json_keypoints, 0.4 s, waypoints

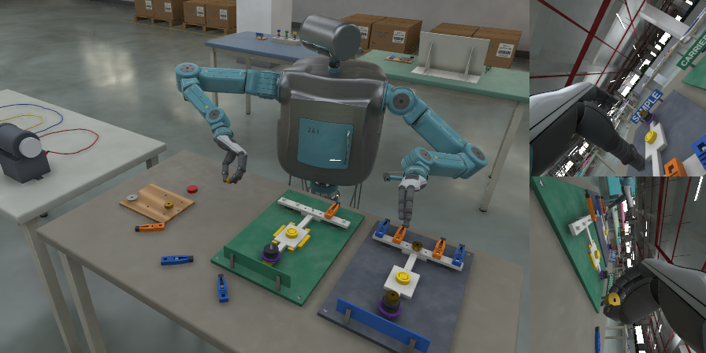R 507 -231 118, 70 1 -72, 30 90 31, 19, tips 16 28 124, 24 62 125, 6 62 125. L 571 290 131, 70 8 -71, -71 19 -68, 96, tips 15 12 123, 21 -106 124, 4 -106 125. Base. Camera 1479 175 748, -82 -25 -51, -30 95 2
{"right": {"points": [422.9, -232.3, 204.0, 500.7, -248.3, 112.0, 512.6, -212.8, 124.2], "thumb": [16.2, 28.1, 124.1], "index": [23.5, 62.4, 124.9], "middle": [6.0, 62.5, 125.1]}, "left": {"points": [486.5, 280.4, 216.1, 529.7, 300.9, 91.7, 611.8, 279.4, 170.7], "thumb": [15.2, 12.0, 123.1], "index": [21.2, -105.7, 124.2], "middle": [4.1, -106.2, 125.3]}, "base": [0.0, 0.0, 0.000]}

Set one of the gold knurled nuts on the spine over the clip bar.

{"right": {"points": [418.8, -197.9, 205.2, 500.7, -198.1, 116.7, 501.4, -173.5, 120.7], "thumb": [15.2, 43.1, 120.1], "index": [22.6, 57.1, 123.7], "middle": [5.7, 54.2, 121.6]}, "left": {"points": [486.4, 280.6, 216.2, 529.6, 301.1, 91.8, 611.7, 279.5, 170.8], "index": [21.2, -105.6, 124.3], "middle": [4.1, -106.1, 125.3]}}
